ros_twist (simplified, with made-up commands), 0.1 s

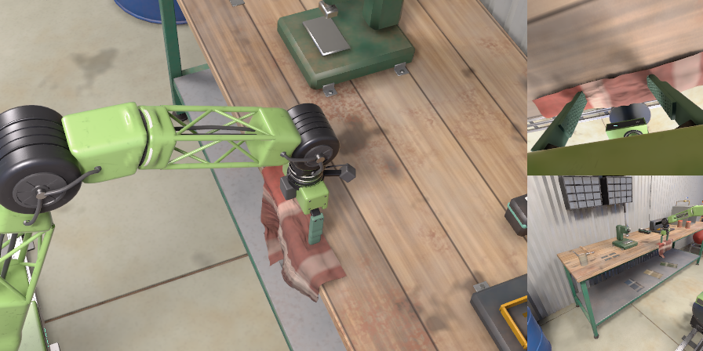R 758 -3 898, 0 0 -100, 1 -100 0, 104. Base. Camera 388 -776 2168, 21 56 -80, 94 -35 0

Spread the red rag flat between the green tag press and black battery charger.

twist: {linear: {x: 0.044, y: -0.003, z: 0.000}, angular: {x: 0.00, y: 0.00, z: 0.00}}
gripper: {position: 0.104}
cmd_vel: {linear: {x: 0.000, y: 0.000}, angular: {z: 0.00}}
